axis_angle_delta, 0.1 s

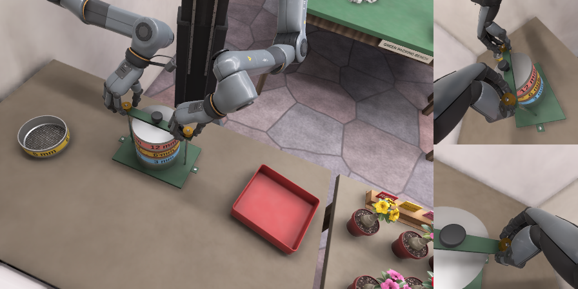R 448 -220 996, -1 -1 -100, 68 -73 0, 28, tips 17 21 124, 25 63 126, 6 68 125, -14 63 121. L 520 -42 1000, 0 -1 -100, 12 99 -1, 23, tips 16 -25 124, 25 -65 125, 6 -64 124, -14 -60 121. Base. Camera 1005 -62 1639, -56 13 -82, 2 99 14

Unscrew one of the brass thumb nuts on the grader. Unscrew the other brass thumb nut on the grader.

right position: -0.1 0.0 0.0; rotation: -0.01 -0.01 1.00 0.5; gripper: 2.2; thumb: 0.0 0.7 -0.1; index: 0.0 -0.1 -0.1; middle: 0.0 0.0 0.0; ring: 0.0 -0.5 0.0
left position: 0.0 0.1 0.0; rotation: -0.01 0.01 1.00 16.4; gripper: 0.5; thumb: 0.4 -3.4 -1.3; index: -0.2 2.0 -0.8; middle: 0.0 1.1 -0.4; ring: 0.0 0.0 0.0
base: 0.0 0.0 0.0
